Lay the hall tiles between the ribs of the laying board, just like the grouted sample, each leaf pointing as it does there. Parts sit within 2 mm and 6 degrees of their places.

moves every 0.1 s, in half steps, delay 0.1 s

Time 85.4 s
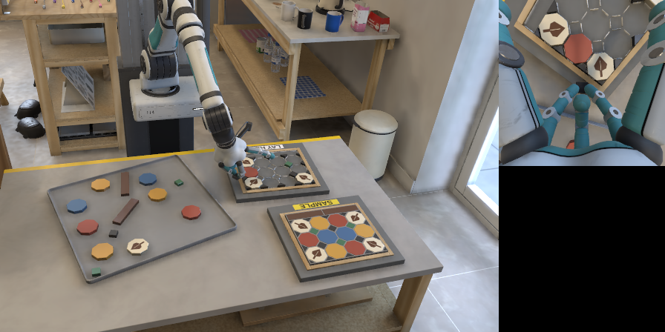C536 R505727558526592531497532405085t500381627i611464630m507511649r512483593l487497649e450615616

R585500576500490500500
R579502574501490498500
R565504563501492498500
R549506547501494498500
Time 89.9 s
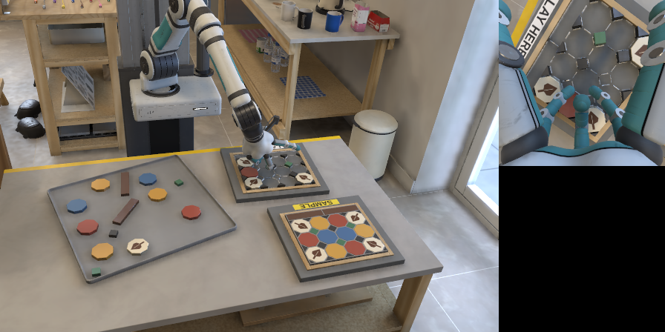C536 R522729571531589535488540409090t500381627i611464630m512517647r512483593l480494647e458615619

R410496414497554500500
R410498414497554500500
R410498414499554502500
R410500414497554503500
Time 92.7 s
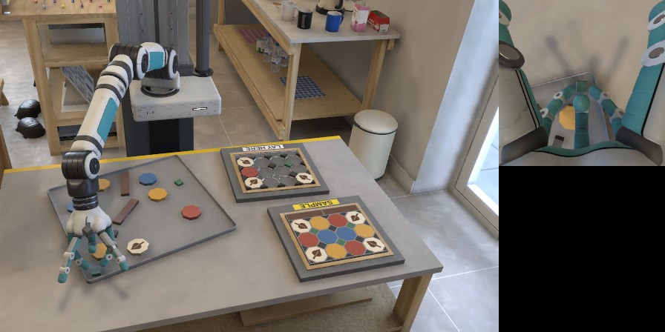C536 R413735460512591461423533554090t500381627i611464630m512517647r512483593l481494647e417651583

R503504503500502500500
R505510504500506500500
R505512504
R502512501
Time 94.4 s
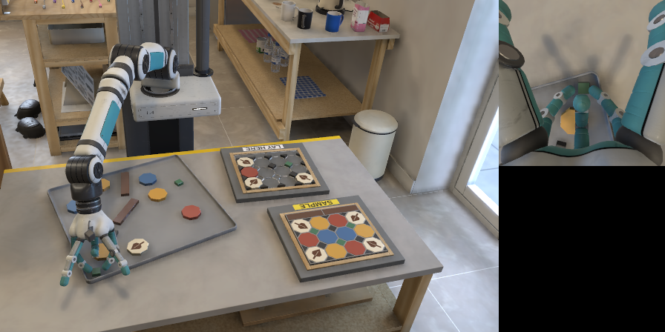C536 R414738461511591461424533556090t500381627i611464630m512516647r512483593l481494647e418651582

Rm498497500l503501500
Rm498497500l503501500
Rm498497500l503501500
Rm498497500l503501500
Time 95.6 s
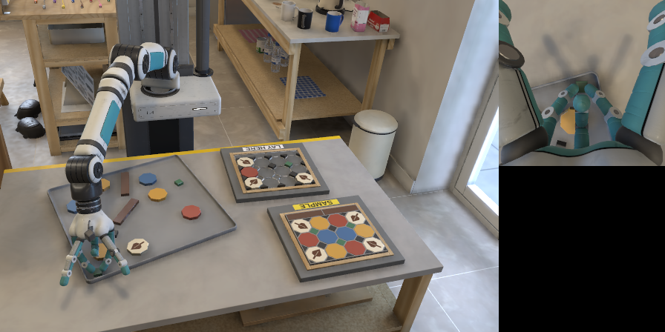C536 R414738460511591461424533556085t500381627i611464630m508510648r512483593l487495649e418651582

R518460519500498500500m493495496l507505496
R538460536500496500500
R563464556500494500500
R580474572500492500500
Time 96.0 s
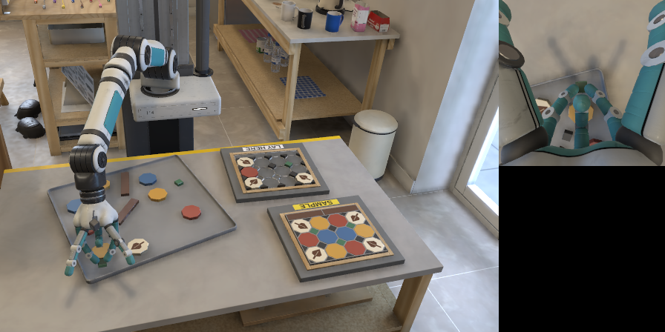C536 R418731464511591461423533555085t500381627i611464630m508510648r512483593l487496649e420643586

R587482580500490500500
R588492581500490500500
R590496580501488498500
R590498580501488498500
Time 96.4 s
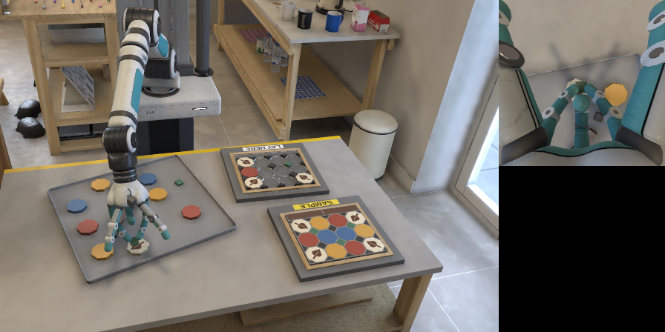C536 R437727481513591461420533549085t500381627i611464630m508510648r512483593l487496649e428626598

R588498581500488500500
R588498581500486500500
R588498581503486500500
R587498580503486500500
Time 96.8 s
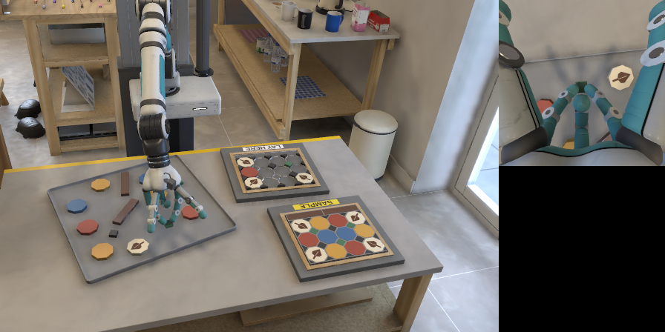C536 R457727499517591462415533541085t500381627i611464630m508510648r512483593l487496649e435617609

R587498580501484498500
R588498581501482498500
R588498579501482498500
R588498579501484498500
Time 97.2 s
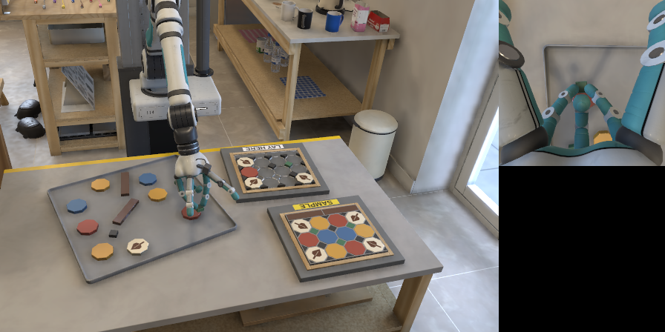C536 R477727517521591465411533531085t500381627i611464630m508510648r512483593l487496649e440611619

R587498580500482500500
R587498580500480500500
R587498580501480498500
R587498580501480498500
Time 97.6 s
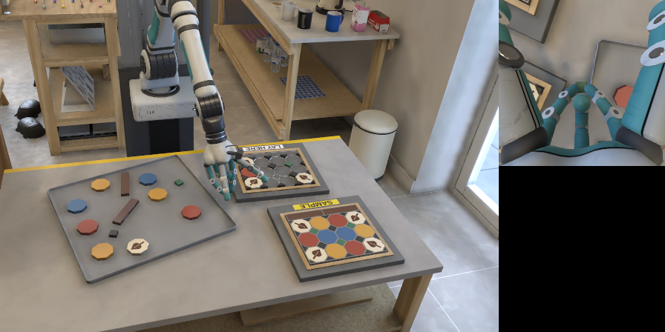C536 R500727537526591469407532516085t500381627i611464630m508510648r512483593l487496649e446607629

R587498580501480498500
R587498580501480498500
R584498578501480498500
R578500573501482498500
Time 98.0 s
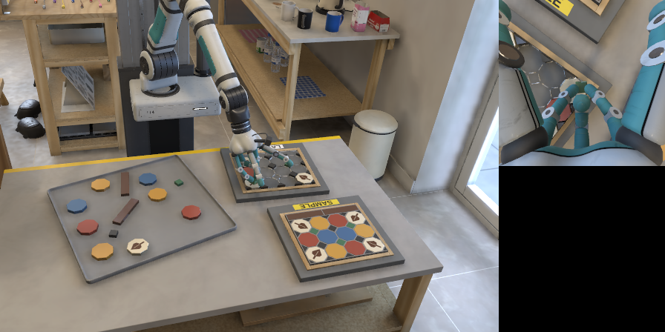C536 R520727555531591474405533502085t500381627i611464630m508510648r512483593l487496649e452606634

R565504560500484500500
R550508546500488500500
R532506531501492498500
R517504517
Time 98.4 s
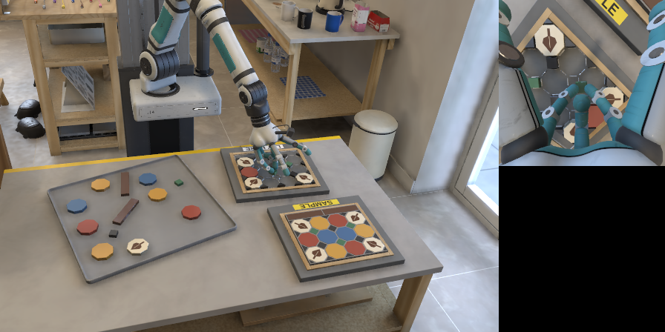C536 R533728566533592477406532493085t500381627i611464630m508510648r512483593l487496649e455606636

R507504508
R500506503
hold
hold
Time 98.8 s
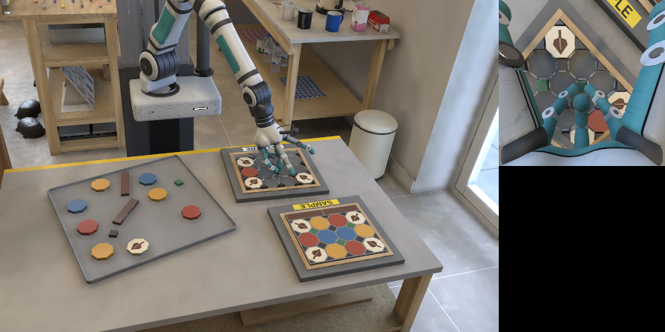C536 R535730568534591478406533491085t500381627i611464630m508510648r512483593l487496649e457607636

hold
hold
hold
R497498500
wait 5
R497500500503506497500
R497504500503512493500
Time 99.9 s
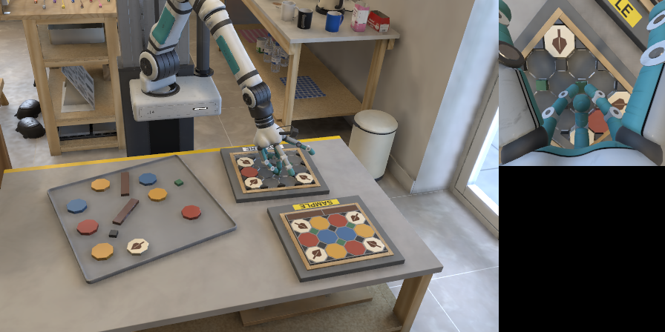C536 R535730568534591478406533491085t500381627i611464630m508510648r512483593l487496649e457607636

R497510500502510494500
R497514500
R496512502
R496508502
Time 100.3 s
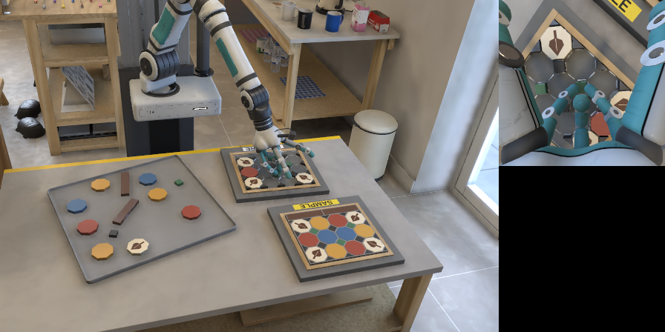C536 R535733568535591477407536498085t500381627i611464630m508510648r512483593l487496649e458608634

hold
R499500502
hold
hold
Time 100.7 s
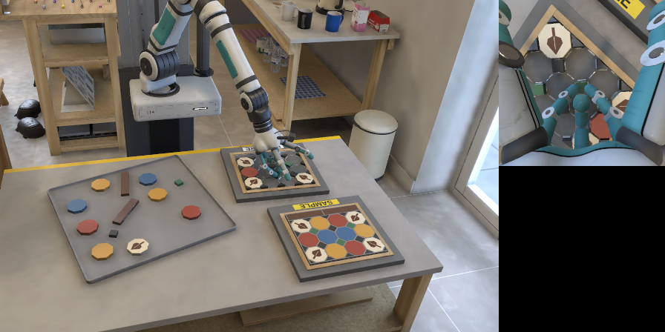C536 R535734568535591477407536498085t500381627i611464630m508510648r512483593l487497649e458608634

Rm502503501l497499501
Rm502503500l496499500
hold
Rm502503500l497499500
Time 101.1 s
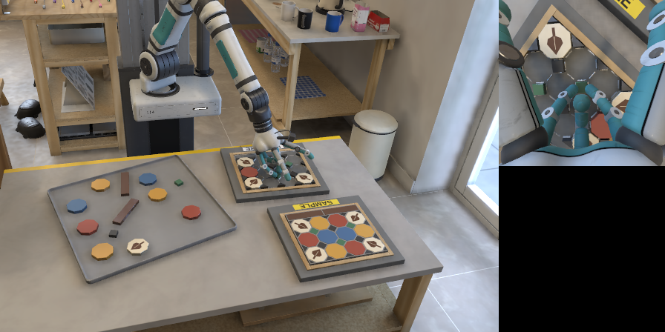C536 R535734568535591477407536498086t500381627i611464630m508512648r512483593l485496649e458608634

Rm502503500l497498500
Rm502503500l497498500
Rm502503500l497498500
Rm502503500l497499500
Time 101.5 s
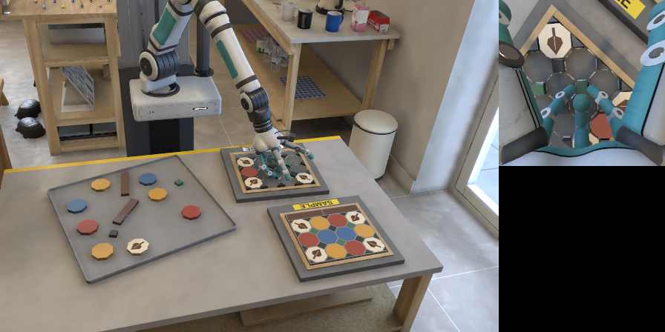C536 R535734568535591477407536498089t500381627i611464630m511515648r512483593l481494649e458608634

Rl497499500
hold
Rm500500499l499500499
Rl501500499
R497496500l501500499
R497484500m500500499l502500499
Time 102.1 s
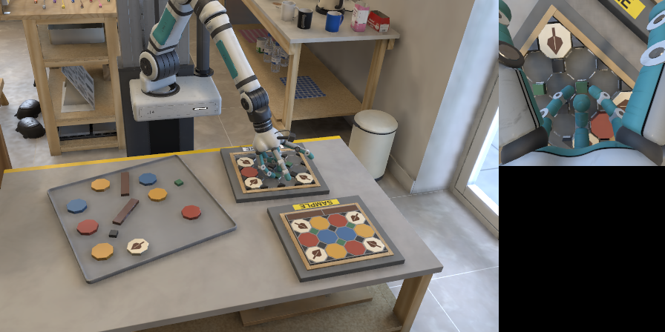C536 R535734568535591477407536498090t500381627i611464630m512517647r512483593l479493648e458608634

R496472499
R476476488500506500500
R452486474502512501500
R427492457502518501500
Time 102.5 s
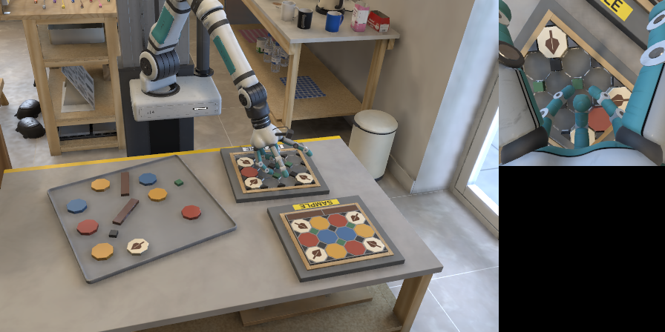C536 R530730565534591476407536502090t500381627i611464630m512516646r512483593l481493647e454606636

R407492443500522503500
R395494439500526503500
R392498439500528503500
R394498438500528503500
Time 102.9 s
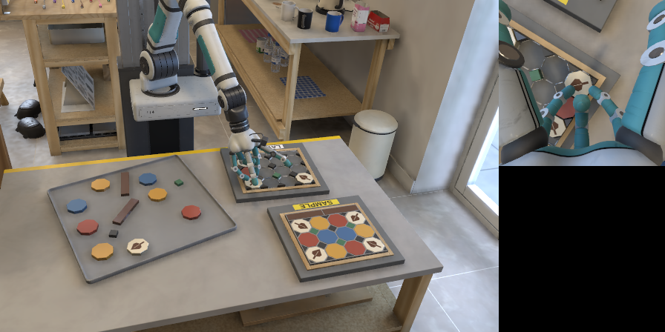C536 R508729551528592471408534520090t500381627i611464630m512517646r512483593l481493647e447605634

R394498438500528503500
R394498438500528503500
R394498438500528503500
R394498438500528503500
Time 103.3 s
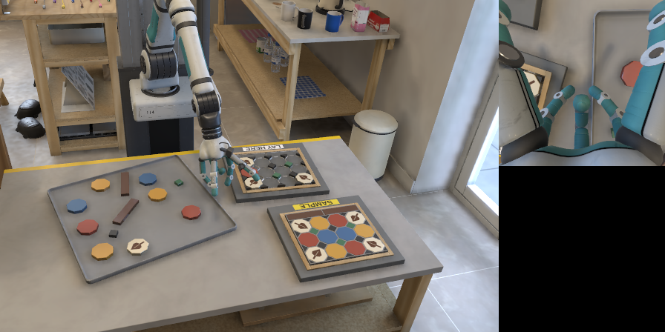C536 R487729539521592468413533537090t500381627i611464630m512517646r512483593l481493647e443605631

R394498438500526503500
R394498438500526503500
R395498436500526503500
R395498436500526503500
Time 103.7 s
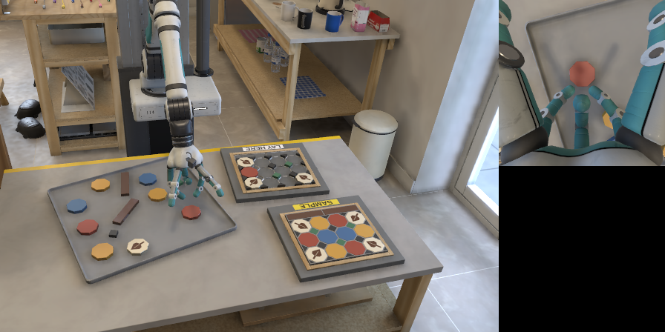C536 R461729523512593465424531556090t500381627i611464630m512517646r512483593l481493647e436608623

R394498438502526504500
R394498438500524503500
R395498436502522501500
R398502438502522501500
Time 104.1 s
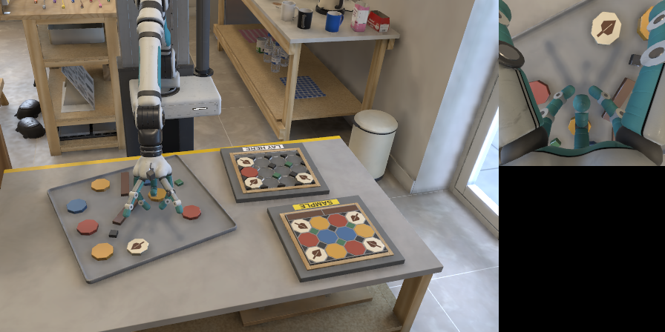C536 R437729508504594465435529570090t500381627i611464630m512517646r512483593l481493647e430612614

R404506443500520503500
R420512453500516503500
R439518464499512502500
R459520477499508502500
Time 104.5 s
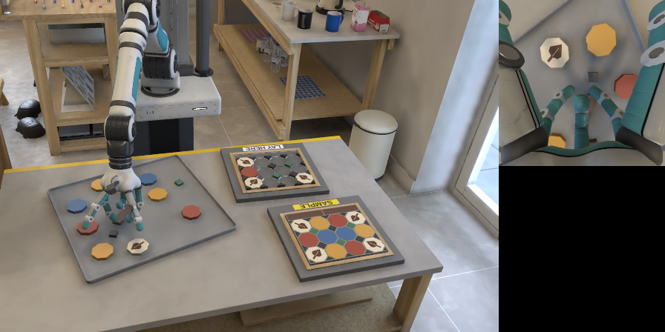C536 R419732497499594466444528578090t500381627i611464630m512517646r512483593l481493647e424619605

R476514488
R493508497
hold
R500498503500500500500
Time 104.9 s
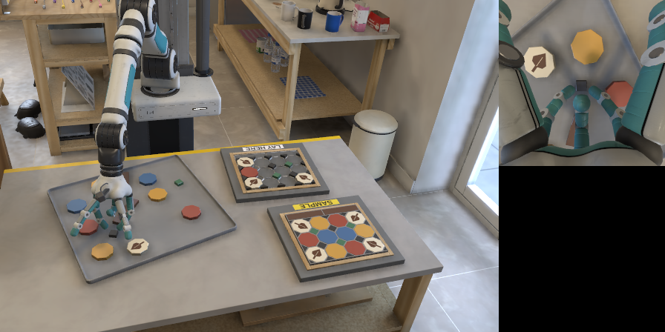C536 R416735496498594466445528579090t500381627i611464630m512517646r512483593l481493647e423621603

hold
R499498502
R500504500
R502510501
R502514501
